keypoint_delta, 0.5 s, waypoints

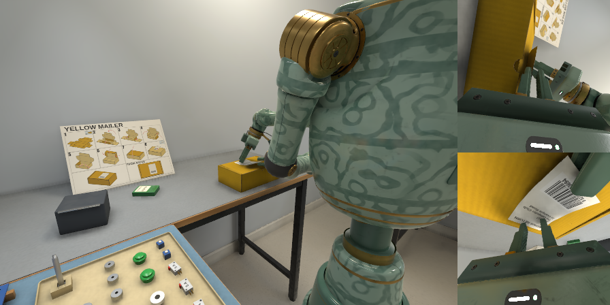R 59 279 950, -44 90 4, -6 1 -100, 26. L 136 273 885, -91 8 40, -6 -100 7, 12. Base. Camera 374, 0 25 97, 100 1 0

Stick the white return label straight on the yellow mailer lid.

R499506500502502494502501503 L515495477499493500500505500
